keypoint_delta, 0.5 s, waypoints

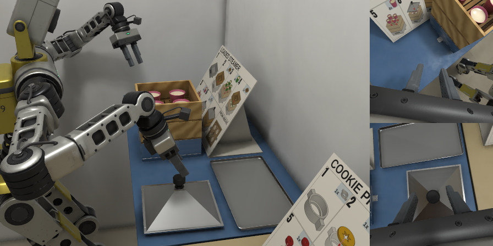R -14 560 864, 46 88 12, 25 0 -97, 59. L -193 475 1462, 38 87 -31, -64 1 -77, 34. Base. Camera 703, 0 45 89, 100 0 0

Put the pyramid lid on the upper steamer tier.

R499552501498500501499500501 L500500500 B500500500
